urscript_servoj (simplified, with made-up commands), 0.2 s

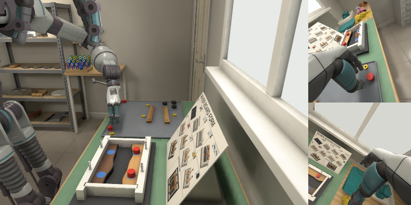R joints 74 94 -43 125 -96 76 -146, 498 -462 532, 0 0 -100, 100 0 0, 119, tips 21 -14 152, 30 130 154, 6 130 155. L joints 55 64 -82 123 64 -37 -12, 431 153 68, 1 -1 -100, -34 94 -1, 32, tips 21 -32 153, 34 -84 155, 9 -84 155. Torso joints 560. Base. Camera 699 -873 561, -5 93 -36, 100 5 -1
right: servoj([1.2873, 1.6414, -0.7523, 2.1893, -1.6757, 1.3182, -2.5496])
right: rq_move(0)
right: set_thumb([0.021, -0.014, 0.152])
right: set_index([0.030, 0.130, 0.154])
right: set_middle([0.006, 0.130, 0.155])
left: servoj([0.9520, 1.1217, -1.4246, 2.1458, 1.1108, -0.6523, -0.2173])
left: rq_move(186)
left: set_thumb([0.021, -0.032, 0.153])
left: set_index([0.034, -0.084, 0.155])
left: set_middle([0.009, -0.084, 0.155])
set_torso([0.560])
set_base([0.000, 0.000, 0.0000])

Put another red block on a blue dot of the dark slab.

right: servoj([1.2876, 1.6426, -0.7519, 2.1905, -1.6751, 1.3180, -2.5493])
left: servoj([0.8936, 1.1190, -1.4109, 2.1734, 0.9717, -0.6558, -0.0694])
left: rq_move(176)
left: set_thumb([0.021, -0.029, 0.153])
left: set_index([0.034, -0.087, 0.155])
left: set_middle([0.009, -0.087, 0.155])
set_base([0.000, 0.000, -0.0001])
